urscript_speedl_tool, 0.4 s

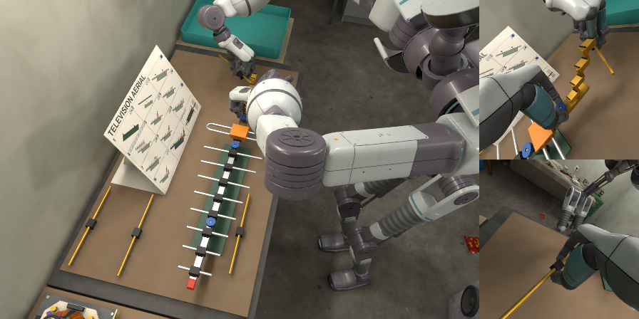R 50 1009 1164, 0 100 0, 91 0 -42, 14, tips 23 34 153, 25 81 154, 9 56 78. L 57 1008 938, 0 100 0, 80 0 -60, 9, tips 26 -35 153, 24 -73 154, 9 -56 79. Base. Camera 1119, 4 80 59, 100 -5 0

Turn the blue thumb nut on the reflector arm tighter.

speedl(in_tool([0.000, 0.000, 0.000, 0.00, 0.00, 0.00]), a=5) # right
rq_move(255) # right
set_thumb([0.000, 0.000, 0.000]) # right
set_index([0.000, 0.000, 0.000]) # right
set_middle([0.000, 0.000, 0.000]) # right
speedl(in_tool([0.000, -0.001, 0.003, 0.00, -0.01, 0.65]), a=5) # left
rq_move(255) # left
set_thumb([-0.003, -0.001, 0.000]) # left
set_index([0.000, 0.002, -0.002]) # left
set_middle([0.000, 0.000, 0.000]) # left
set_base([0.000, 0.000, 0.000])
